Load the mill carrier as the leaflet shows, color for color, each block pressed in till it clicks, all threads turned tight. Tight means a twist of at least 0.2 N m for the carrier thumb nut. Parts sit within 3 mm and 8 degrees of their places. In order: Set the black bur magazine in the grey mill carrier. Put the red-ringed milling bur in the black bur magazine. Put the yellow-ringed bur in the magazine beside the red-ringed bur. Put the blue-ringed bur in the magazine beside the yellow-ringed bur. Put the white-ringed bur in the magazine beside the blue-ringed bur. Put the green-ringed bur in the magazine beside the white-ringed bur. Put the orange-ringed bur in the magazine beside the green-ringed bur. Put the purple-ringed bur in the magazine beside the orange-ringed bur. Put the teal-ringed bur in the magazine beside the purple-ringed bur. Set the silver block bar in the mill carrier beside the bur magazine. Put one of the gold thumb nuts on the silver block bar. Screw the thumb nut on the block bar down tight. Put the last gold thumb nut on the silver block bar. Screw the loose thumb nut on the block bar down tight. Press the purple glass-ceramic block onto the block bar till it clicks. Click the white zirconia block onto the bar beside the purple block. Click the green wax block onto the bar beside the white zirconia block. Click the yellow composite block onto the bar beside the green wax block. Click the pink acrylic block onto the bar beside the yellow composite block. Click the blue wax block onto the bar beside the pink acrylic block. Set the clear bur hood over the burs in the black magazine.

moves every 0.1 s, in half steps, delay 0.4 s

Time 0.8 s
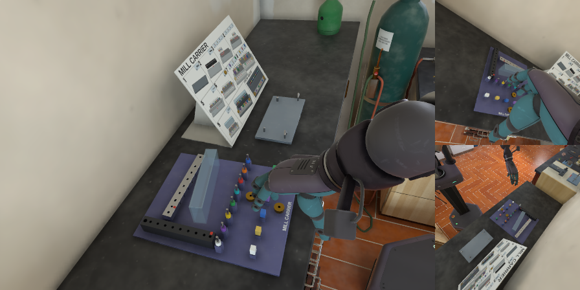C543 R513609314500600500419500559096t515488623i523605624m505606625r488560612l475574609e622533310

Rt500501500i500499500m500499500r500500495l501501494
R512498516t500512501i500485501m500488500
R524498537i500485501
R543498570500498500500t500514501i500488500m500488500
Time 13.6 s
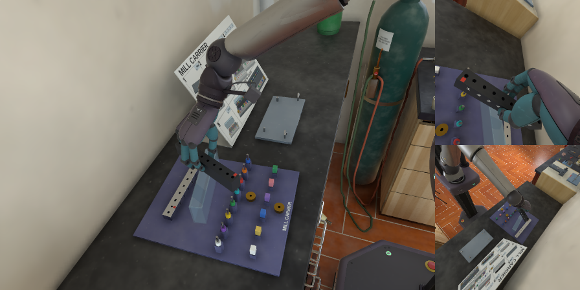C543 R478627373500600499423499436021t515528624i524564626m506564625r490542556l478542551e570527375

R580528634500550500500
R579526635500550500500
R577526636499550498500
R577528636501550497500
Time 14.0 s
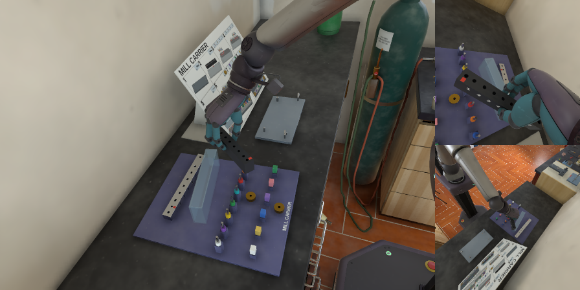C543 R491632392500600500409499458021t515528624i524564626m506564625r490542556l478542551e578524380

R577528636502550499500e520510539
R576528634502550499500e518514540
R577528636500550500500e516516541
R577528636500548500500e513520545
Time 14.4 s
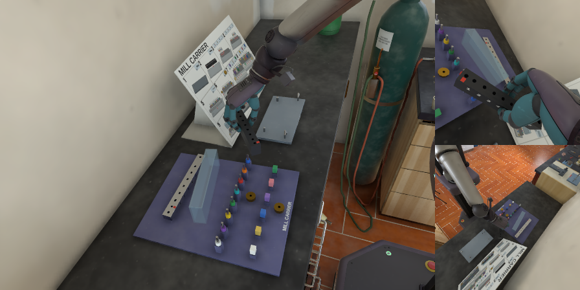C543 R503636413500600499401500484021t515528624i524564626m506564625r490542556l478542551e583524386

R575534632500548500500e511526548
R573542629502548499500e509532554
R562554606502542499500e508538556
R544562574502532499500e506542557
